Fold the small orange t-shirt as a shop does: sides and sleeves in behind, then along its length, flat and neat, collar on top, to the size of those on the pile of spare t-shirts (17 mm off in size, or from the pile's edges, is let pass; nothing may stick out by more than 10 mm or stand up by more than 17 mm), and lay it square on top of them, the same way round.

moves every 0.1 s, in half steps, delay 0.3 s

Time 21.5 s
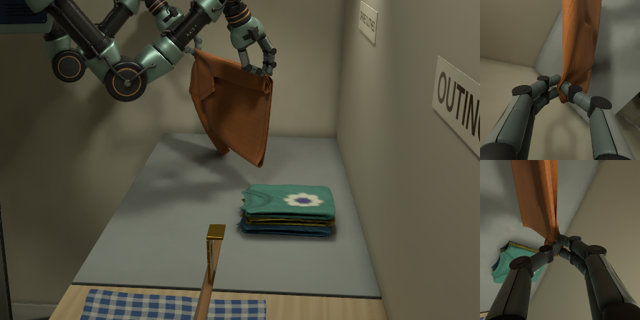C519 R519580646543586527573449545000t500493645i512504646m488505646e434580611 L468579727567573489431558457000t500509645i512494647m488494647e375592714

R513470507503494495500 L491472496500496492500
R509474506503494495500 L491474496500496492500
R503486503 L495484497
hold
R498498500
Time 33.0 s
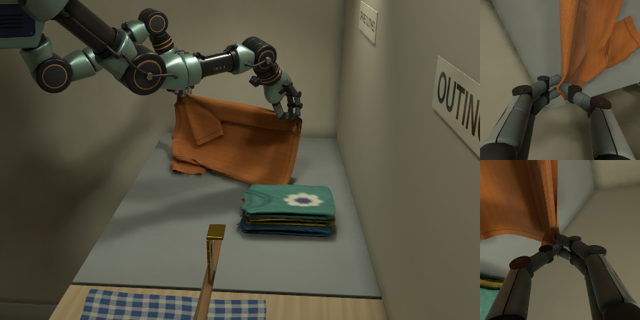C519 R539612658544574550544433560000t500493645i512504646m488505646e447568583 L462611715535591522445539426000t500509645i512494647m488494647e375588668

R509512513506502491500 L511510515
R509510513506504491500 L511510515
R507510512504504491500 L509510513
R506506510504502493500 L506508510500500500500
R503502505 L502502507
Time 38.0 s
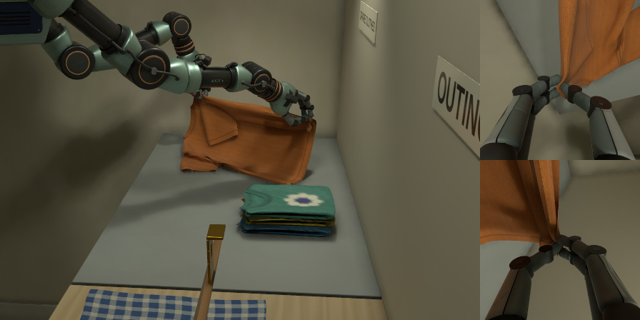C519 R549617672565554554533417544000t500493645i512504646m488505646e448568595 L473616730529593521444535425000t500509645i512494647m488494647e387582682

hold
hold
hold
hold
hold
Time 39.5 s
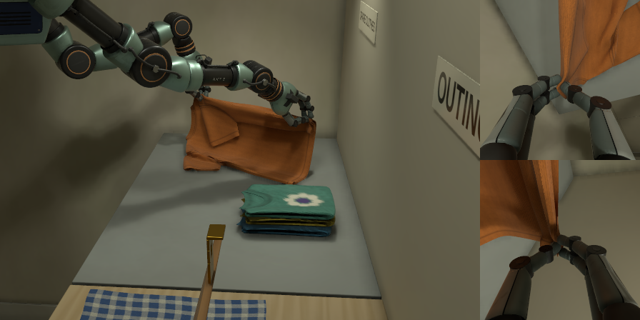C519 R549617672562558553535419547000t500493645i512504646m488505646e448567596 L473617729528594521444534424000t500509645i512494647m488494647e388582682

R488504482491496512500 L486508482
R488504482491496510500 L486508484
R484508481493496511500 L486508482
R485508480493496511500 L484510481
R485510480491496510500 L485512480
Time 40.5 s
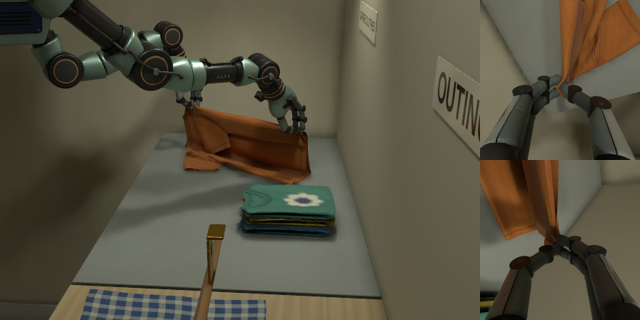C519 R542623663545576547546435561000t500493645i512504646m488505646e449568593 L467623720528594521444534424000t500509645i512494647m488494647e381587674

R483518477494498509500 L483520479
R483518479494498509500 L485520480499500498500
R485518480494498509500 L485520480497500497500
R483520477494498509500 L483522479496502499500
R483520477494498509500 L483520479
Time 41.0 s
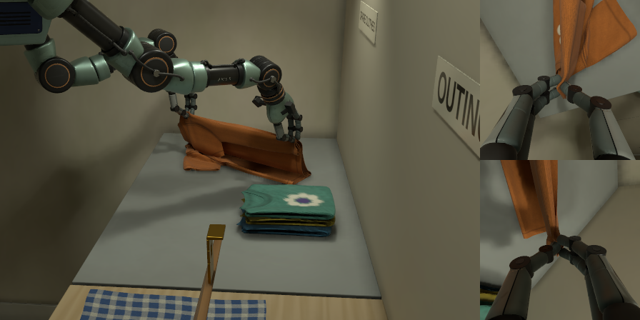C519 R539628658537582543550443566000t500493645i512504646m488505646e450569591 L463628715529594519444533424000t500509645i512494647m488494647e377590670

R483520477494498509500 L483520477498502500500
R485518480494498507500 L483518479496500499500
R483518477494498507500 L483520479496500499500
R483518479497498505500 L483520479
R483516479497500505500 L483520477498502500500
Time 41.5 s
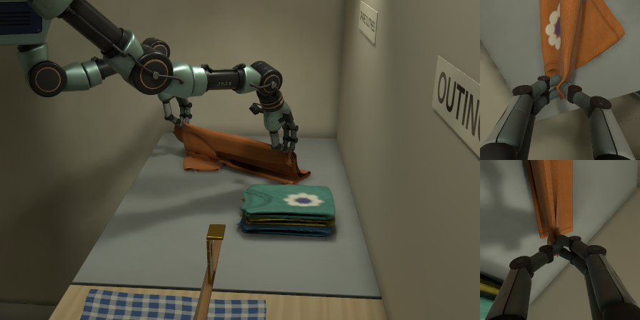C519 R535634653530587538553451570000t500493645i512504646m488505646e450570589 L459634710530594516443531424000t500509645i512494647m488494647e372592665

R483518479496500507500 L483518479496502499500
R485518478497498505500 L483518479
R485518480497498505500 L484518481498500500500
R483518479497498505500 L485518480496500499500
R485516480497500505500 L485516480
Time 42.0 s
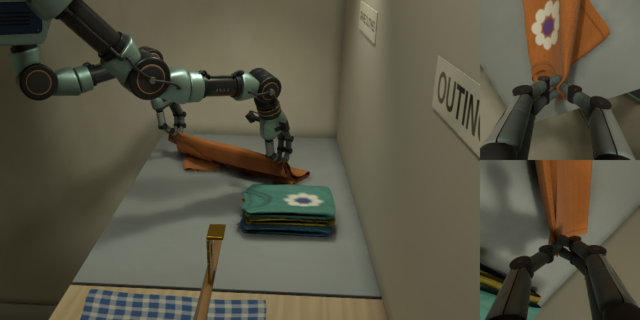C519 R531639647525590535555457572000t500493645i512504646m488505646e449572587 L455639704531594513443530424000t500509645i512494647m488494647e367593661

R485516480497500503500 L485518480496502499500
R484514481497500503500 L484516481
R484514481497498503500 L484516483498500500500
R486514482497498503500 L486516482498500500500
R488514482497500503500 L488514482496500501500
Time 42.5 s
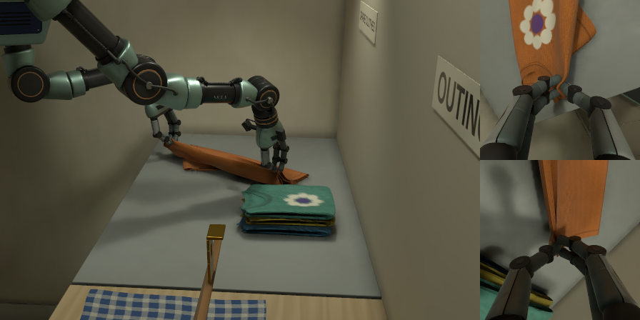C519 R528644643521592533556461574000t500493645i512504646m488505646e447575585 L452644700532594511443528423000t500509645i512495647m488494647e362594657

R487512484 L487514484
R487512484500500502500 L487512486498502500500
R487512484500500502500 L487512486498502500500
R487510484 L489510487496500499500
R489510487498500501500 L489510487
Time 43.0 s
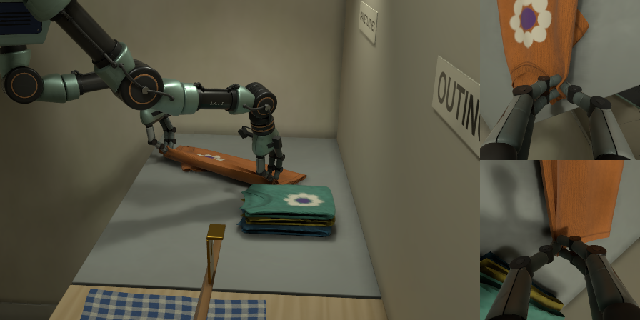C519 R524649638518593531556465575000t500493645i512504646m488505646e446577582 L449649695531595508442526422000t500509645i512495647m488494647e359594654

R490510489 L491510487498500500500
R492506490 L492508490
R494504492 L493504494
hold
hold
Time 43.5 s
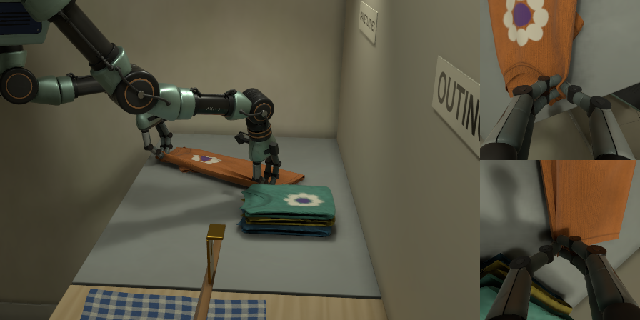C519 R522652635517594530557466575000t500493645i512504646m488505646e444579580 L446652692532595506442524422000t500509645i512495647m488494647e357594652

hold
hold
hold
R496496501
hold
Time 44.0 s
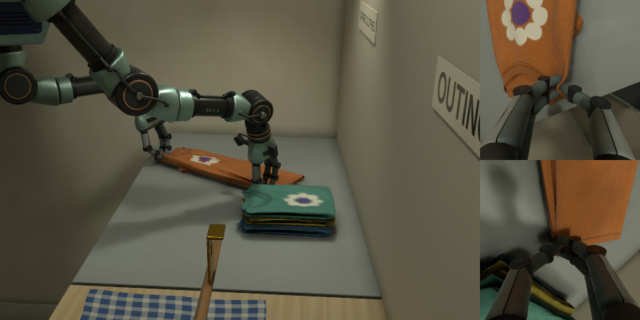C519 R521653634517594530557466575000t500493645i512504646m488505646e443579580 L446653691532595506442524422000t500509645i512495647m488494647e356594652

hold
hold
R498496500500498502500 L499494498498500500500
R499492498 L497490497496500499500
R499488498498498501500 L495486497495500497500
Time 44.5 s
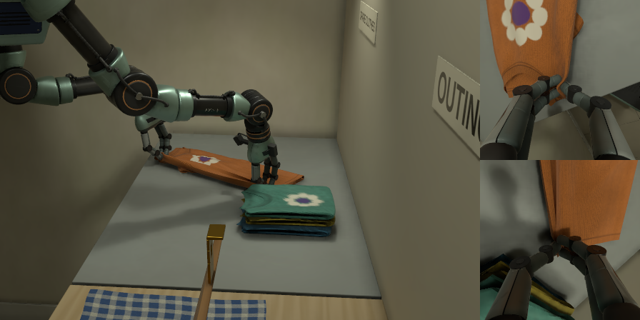C519 R521652634517594530557466575000t500493645i512504646m488505646e443580580 L446653691532595506442524422000t500509645i512495647m488494647e356594652

R499488498495500503500 L493486494495500497500
R498486500 L493484494495500497500
R498486500497498503500 L495482497495500497500
R496486499497498503500 L495482495493500496500
R498484500495498503500 L493482494493500496500
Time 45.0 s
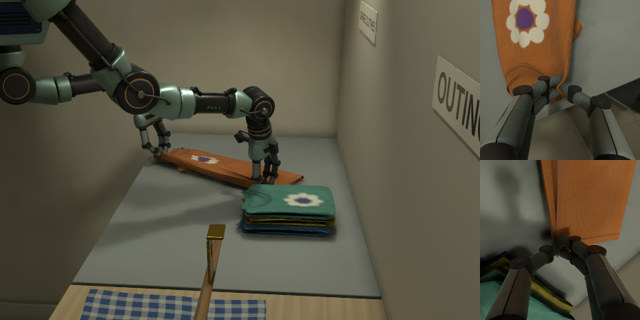C519 R521651634514595528557469576000t500493645i512504646m488505646e444579580 L445650690534594502443522421000t500509645i512495647m488494647e355594652

R497486497495498503500 L493480494493500496500
R499486498495498503500 L493480494495500497500
R499488498 L495482495495500497500
R498488500498498501500 L495486495494500499500
R496490499498498501500 L495486497494500499500
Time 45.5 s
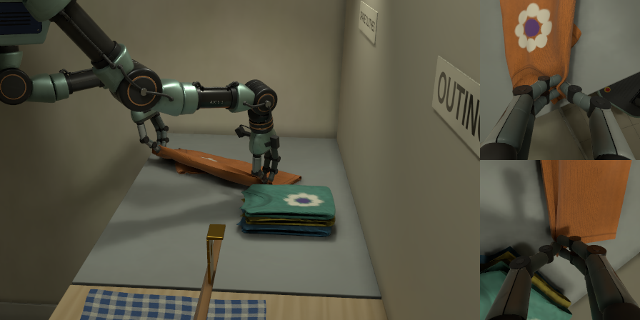C519 R521648634511596525556473578000t500493645i512504646m488505646e445577582 L444646689536593497444520420000t500508645i512495647m488494647e352595654

R498490500498498501500 L497488497
R499494498498500501500 L496492499
hold
hold
hold
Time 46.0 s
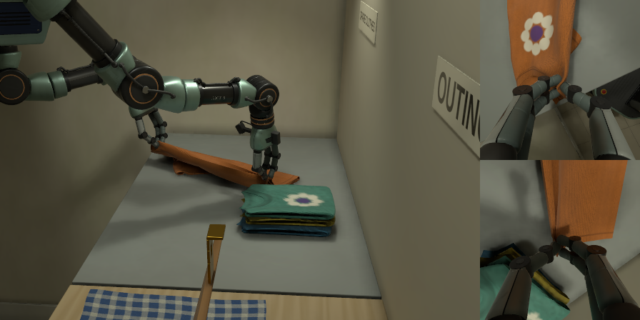C519 R521646634509597523556476580000t500493645i512504646m488505646e446577582 L443642688538592493444517419000t500508645i512495647m488494647e351595655

hold
R500492502 L501494502
R501488504502500499500 L504488507502500499500
R504486507 L506484510504500499500
R504486507503500497500 L506482510506500500500
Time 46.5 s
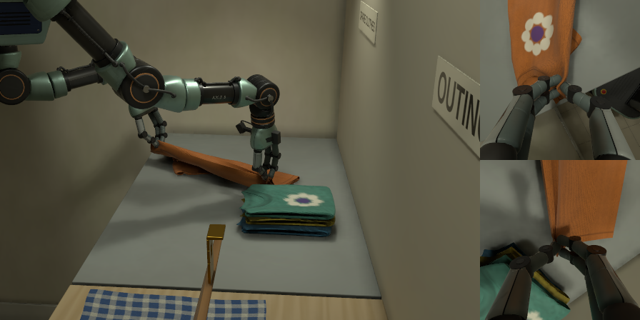C519 R521646634509597522556477580000t500493645i512504646m488505646e446576583 L443642688538592493444517419000t500508645i512495647m488494647e351595655

R506484510503502497500 L508480510508500500500
R506484510505502497500 L508482510508500502500
R506482510 L508480510506500501500
R506480510505500497500 L509478513506500501500
R507480512505500495500 L509478515508500500500
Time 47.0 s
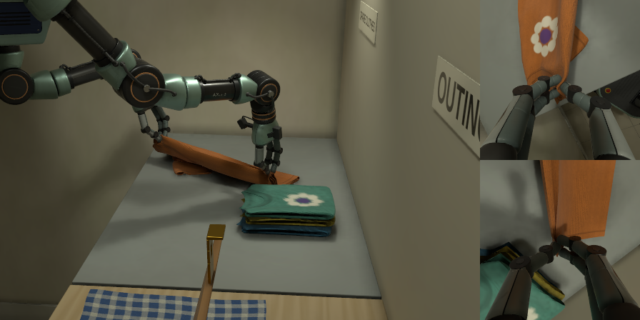C519 R522642636511596524556474579000t500493645i512504646m488505646e446576583 L446638691538592498444521420000t500508645i512495647m488494647e353595655

R507480512505500495500 L509476515508500500500
R509478513503502495500 L509476515508500502500
R509478515505502495500 L511476515508500502500
R509478515505500495500 L513476516508500502500
R509478515505500495500 L513474516508498502500
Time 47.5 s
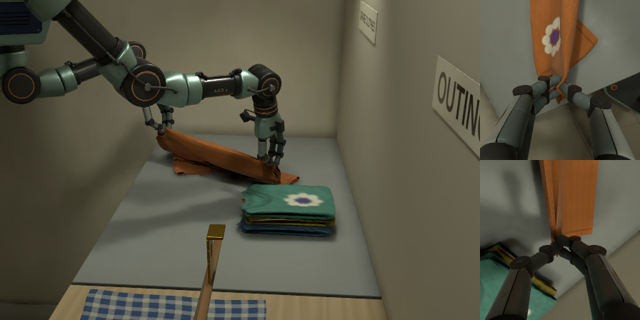C519 R525638639514595528555469577000t500493645i512504646m488505646e447575584 L448634694537593503444525421000t500508645i512495647m488494647e357594655

R511476515505500495500 L512474518508498502500
R511476515505502495500 L512474518506498501500
R511474515506502493500 L512474518506498501500
R510474517506500493500 L512474518505498503500
R512472518506500493500 L510472517505498503500
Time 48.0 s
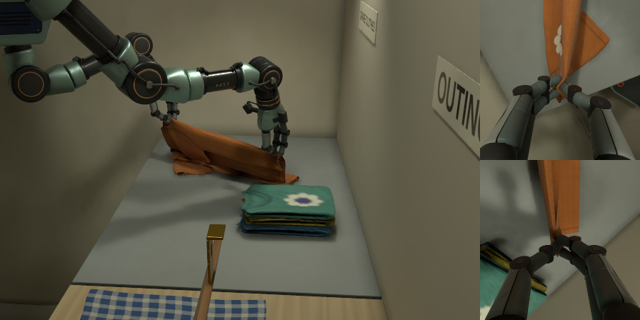C519 R528632644519593533555463575000t500493645i512504646m488505646e447574585 L452627699535593510444530423000t500508645i512495647m488494647e363594656

R512470518506500493500 L512468518505498503500
R512470518508500494500 L512468518505498503500
R512468519508500492500 L514466518507498504500
R512468519506502491500 L512468518507498504500
R512468519506502491500 L513468516505498503500
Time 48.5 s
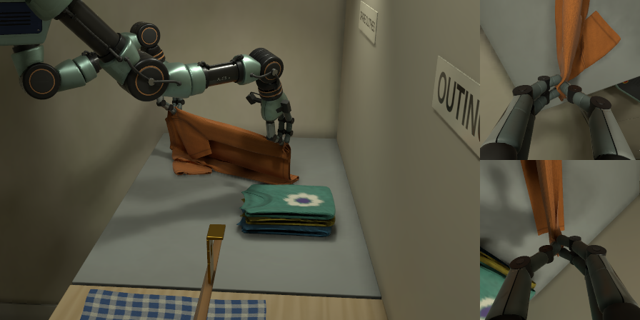C519 R532626649524590537553456573000t500493645i512504646m488505646e448573587 L456620704532593515445532423000t500508645i512495647m488494647e370592659

R513468520506500491500 L512470518503498503500
R513472520506500491500 L512472518503496503500
R513476520509502490500 L512476519505496503500
R512482518509502490500 L512480518505498503500
R512486518509502490500 L512486518503498505500
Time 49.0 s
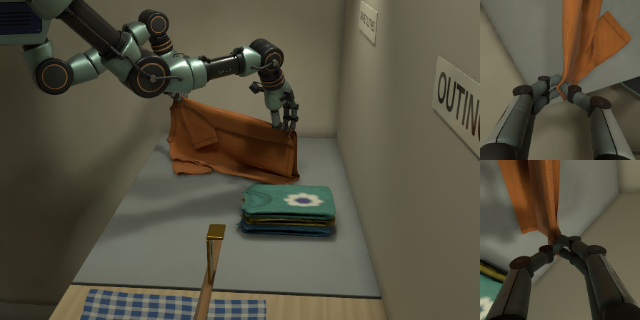C519 R536618654531585542550448569000t500493645i512504646m488505646e449571589 L459612709529594520445533423000t500508645i512495647m488494647e377590662

R512490519507502489500 L512490519503498505500
R512494519507502489500 L513494520503498503500
R512498519509502490500 L513496520503498503500
R512498518509502488500 L512498518501498502500
R512498518509504488500 L512498518501498502500
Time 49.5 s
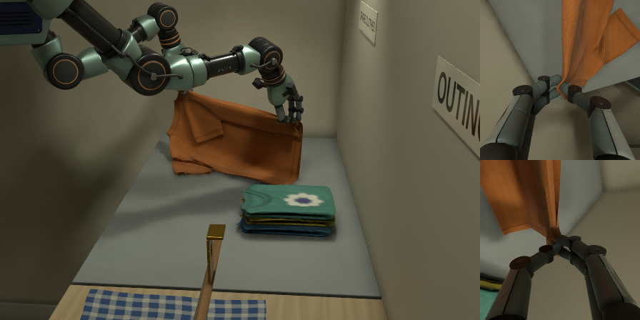C519 R539615659538580547546440565000t500493645i512504646m488505646e449570590 L463609714525594523446534423000t500508645i512495647m488494647e383587667

R512498518509504488500 L510498517501498502500
R512498518507504487500 L510496517
R510500517507504487500 L510498517501500502500
R510498517509506488500 L510498517501500504500
R509498515509506488500 L511498515
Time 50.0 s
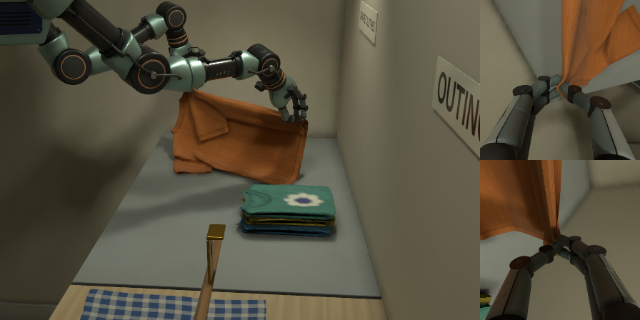C519 R544615665548571552541430558000t500493645i512504646m488505646e448570592 L467609720522594525446533423000t500508645i512495647m488494647e387584671

R509498515507504487500 L511498515500498502500
R507498512507504489500 L509500515500498502500
R507496512507504489500 L509500513
R506498510506504491500 L507500512500500502500
R504498509506504491500 L506498510
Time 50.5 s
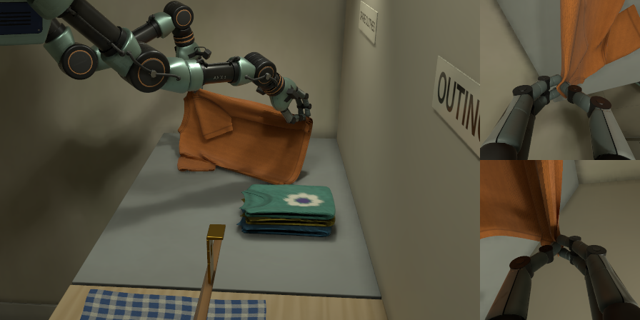C519 R547615670557562555536422551000t500493645i512504646m488505646e448569593 L470609724519595526446532422000t500508645i512495647m488494647e391582676

R503498505
L498498500
hold
hold
hold
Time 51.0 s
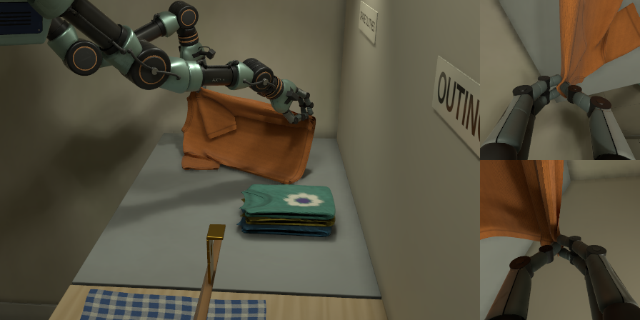C519 R549615673562555556532417546000t500493645i512504646m488505646e448568595 L472609727518595525446531422000t500508645i512495647m488494647e393579679

L498498500
hold
R499496496
hold
hold
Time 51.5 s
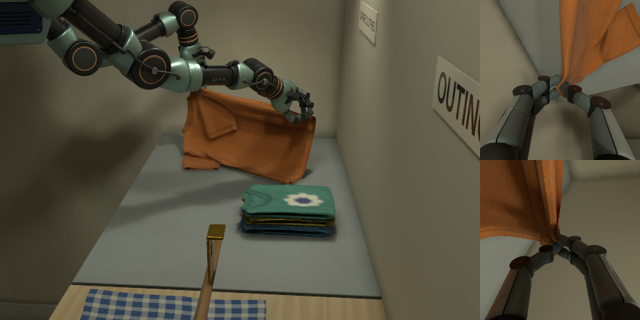C519 R549615673562555556532417546000t500493645i512504646m488505646e448568595 L472610727518595525446531422000t500509645i512495647m488494647e393579679

hold
hold
hold
hold
R494496492497500503500 L493498494
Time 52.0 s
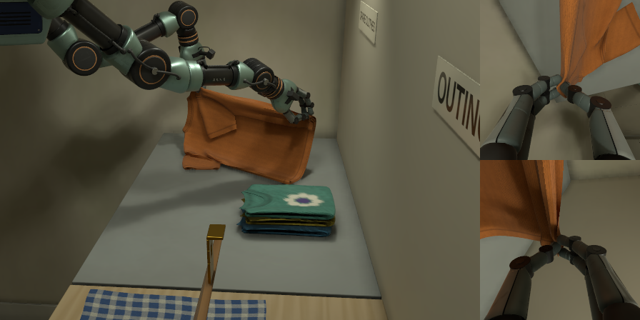C519 R549615672562555556532417546000t500493645i512504646m488505646e448568595 L472609727518595525446531422000t500509645i512495647m488494647e393579679

R491496487497498505500 L490498489
R489496485494496507500 L489498485499500498500
R489498485494496509500 L489498485497502495500
R489496485494496509500 L487498484
R487498484494494509500 L485500486499500498500
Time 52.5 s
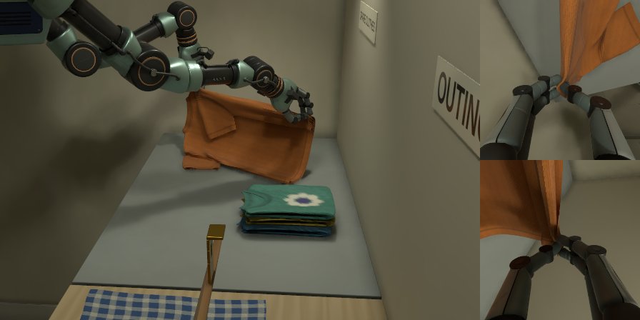C519 R548615671560558555534419548000t500493645i512504646m488505646e448569594 L471610726518595525446531422000t500509645i512495647m488494647e393580678

R487498484491494510500 L486500484497500497500
R488498482491496510500 L484502481497502495500
R488498482494496509500 L484502481497502495500
R486502482494496509500 L484504481497502497500
R486504482492496508500 L486506482497500497500
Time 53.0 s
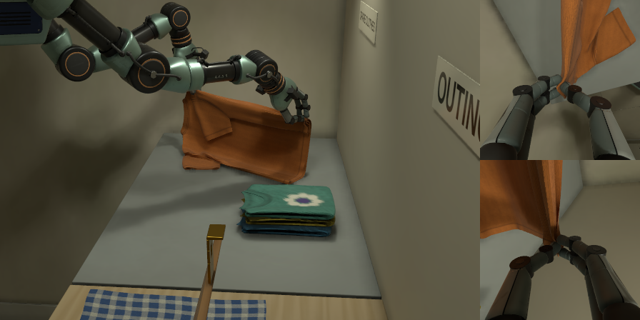C519 R546615668553566554538425555000t500493645i512504646m488505646e448570593 L468610722521595523446531422000t500509645i512495647m488494647e389583676

R487508480492498508500 L485512480495500495500
R487512480492498508500 L483516479495502495500
R486512482494496509500 L482518481495502497500
R486516482493496511500 L482520481495502497500
R486520482494496509500 L484522481495502495500
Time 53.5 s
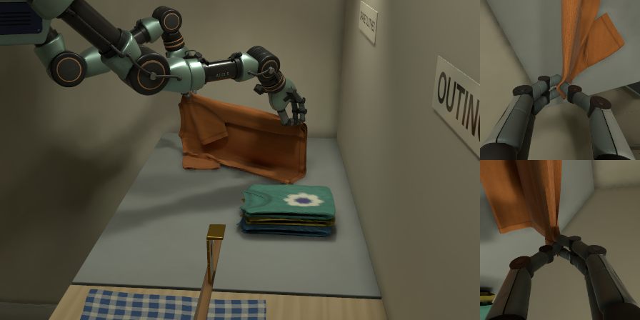C519 R542617663545574550542433561000t500493645i512504646m488505646e448570591 L465613717526595519447530421000t500509645i512495647m488494647e384586672

R486522482492496508500 L483526479495502495500
R485522480492496508500 L483526479495500497500
R487522480494498509500 L483526479495500497500
R485526480494498509500 L483528479493502496500
R485526480492498508500 L481530479493502496500
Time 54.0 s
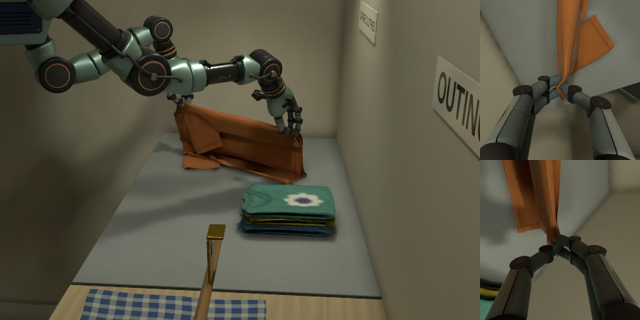C519 R539623658537581546545441567000t500493645i512504646m488505646e449571590 L461619712530594514446529421000t500508645i512495647m488494647e377590669

R486524482492496508500 L483528479495500497500
R484524481494496509500 L483530479495500497500
R485524480494498507500 L483528477493500496500
R485522480492498506500 L481526477495502497500
R485520480492498506500 L481524479495502497500
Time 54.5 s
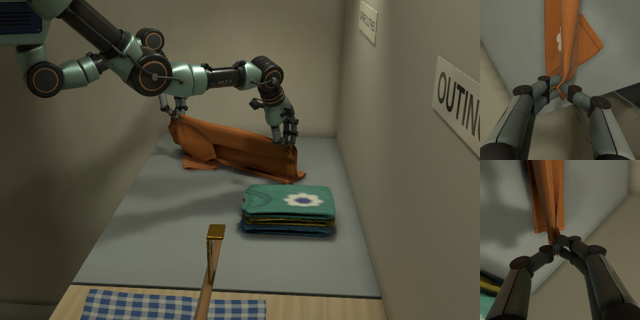C519 R536629654530586542547448571000t500493645i512503646m488505646e450571588 L457626707532594509447526419000t500508645i512495647m488494647e370592666

R485518480494498507500 L483522479495500497500
R485520480494498507500 L483522479495500497500
R485518480494498507500 L483522477494500499500
R485518480492498506500 L483522477494500499500
R486518482494498507500 L483522479
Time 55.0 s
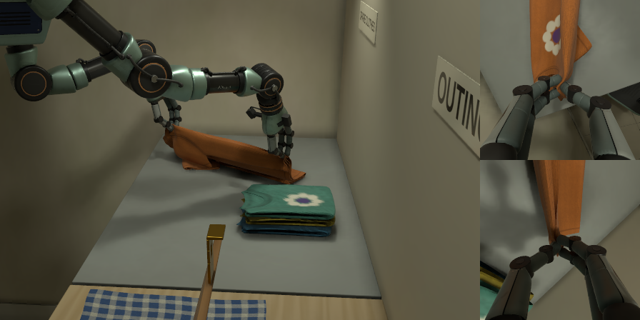C519 R532636648523590537549456575000t500493645i512503646m488505646e450571587 L453634701535593504447523418000t500508645i512495647m488494647e363594663

R486516482494498507500 L482522481497500497500
R486516482494498507500 L482522481495500497500
R484516481495498505500 L484520481494500499500
R486516482495500505500 L484520481496500499500
R486518482495500505500 L485520480496500499500
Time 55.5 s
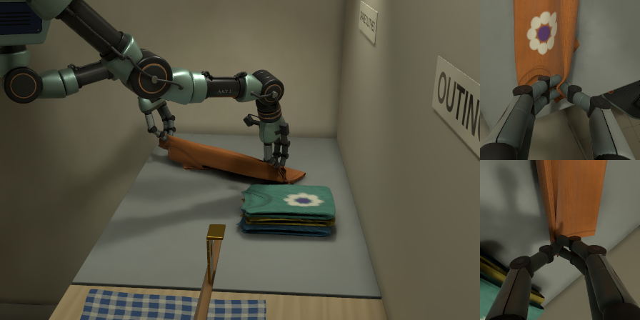C519 R528642643517593532550464579000t500493645i512504646m488505646e450572586 L449641695537593500448521417000t500508645i512495647m488494647e357595659

R487514484495498505500 L485518480496500499500
R487514484495498505500 L486516482496500499500
R487514484 L486516484496500499500
R487514484497500503500 L486518484496500499500
R487512484495500503500 L487516484496500499500
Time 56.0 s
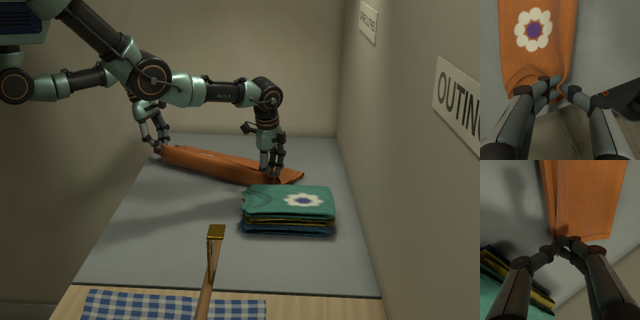C519 R525646640513595528551469580000t500493645i512504646m488505646e450572585 L445645691538593497448518417000t500508645i512495647m488494647e353595656

R491510487495498503500 L489514485496500499500
R489512487 L489514487
R491510487498500501500 L489512487498500500500
R490508489498500501500 L490510489496500499500
R492506492498500501500 L490508489
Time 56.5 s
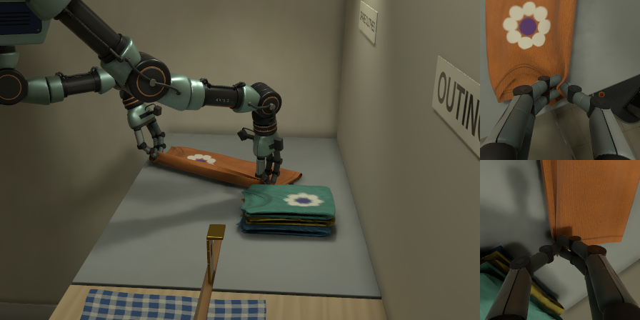C519 R522651636509597524551474582000t500493645i512504646m488505646e450573584 L442650686538592493448515416000t500508645i512495647m488494647e349595654

L493506494
R497500497
hold
hold
hold
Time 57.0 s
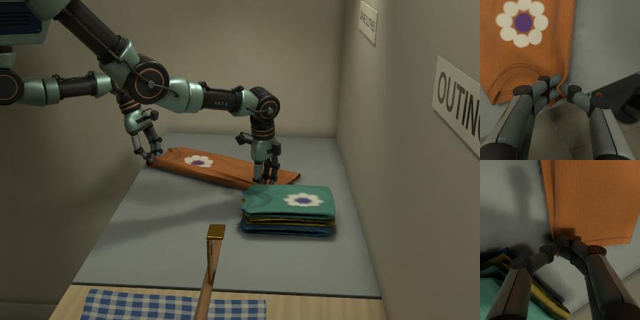C519 R521653634508597523551476582000t500493645i512504646m488505646e449574583 L440653684539592491448514416000t500508645i512495647m488494647e347595652

R497496497t500524486i500482490 L496498499t500476486m500520489
R497498495500500502500t500515491i500490494m500489494 L495498497t500484491i500512493m500512493
R495498495498500501500t500498498i500506499m500504499 L495498495t500501498i500496498m500497498
R495498495t500486500i500516500m500515500 L495498495t500512500i500485499m500486499
R493498494498500501500t500484501i500518501m500517501 L495500495t500515501i500484500m500485500
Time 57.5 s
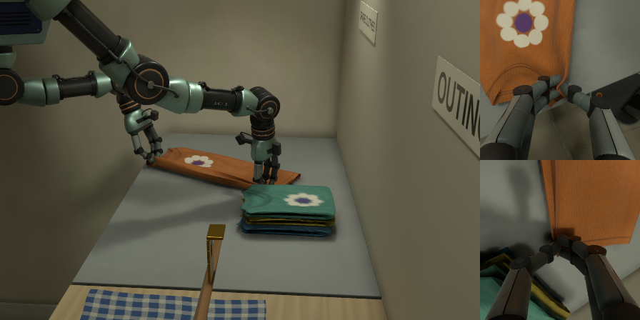C519 R521653634508597523551476582000t500493645i512504646m488505646e449574583 L440653684539592492448514416000t500508645i512495647m488494647e347595652

R493500494t500485502i500516501m500516501 L493500494t500515502i500486501m500486501
R495498495t500494501i500507501m500507501 L495498495t500506501i500493501m500493501
R495498495498500501500i500501500 L495498495t500501500i500498500m500498500
R495498495t500501500m500499500 L495500495
L495500495i500501500
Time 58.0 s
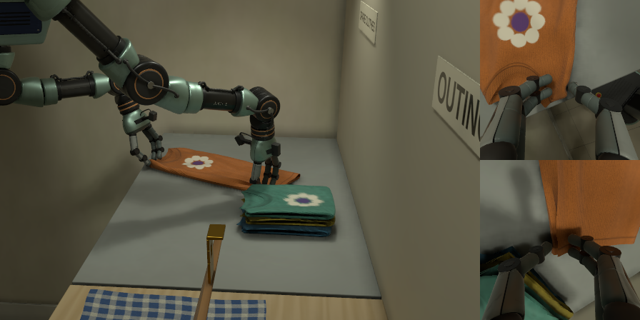C519 R520653632507598521552479583027t500477646i512521647m488521647e449574583 L439653683539592492448514416027t500523646i512479646m488479647e346594651

hold
R497498497
hold
hold
R497494497498498501500t500496500i500504500m500503500 L499494498500500502500t500504500i500496500m500496500
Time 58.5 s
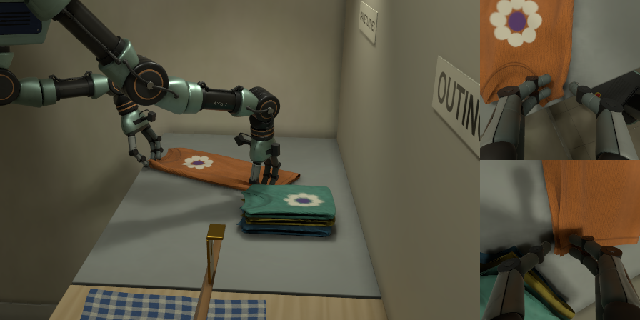C519 R520653632506598520552480583027t500478646i512521647m488522647e448574583 L439653682539592492448514416027t500523646i512479646m488479647e346594650

R495490497495498503500t500490500i500508500m500507500 L495490495t500508500i500492500m500492500
R495484497495500503500t500491500m500507500 L496486493499500504500
R495480497495500503500t500495500 L494484492499498504500
R497478497495500503500 L495480495499498504500m500498500
R497476497 L495478495
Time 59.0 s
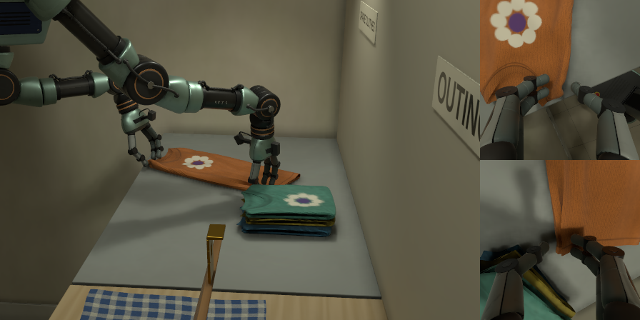C519 R519653631505598518552482584036t500472646i512526647m488525647e449574583 L438652681537592491448513416036t500527646i512474647m488474647e346594649

R499472498498500501500 L497472497499500504500
R497472497498498501500 L497472497
R500468500 L500468500
R500468502 L500468500
R501464504504500499500 L501468502502500499500
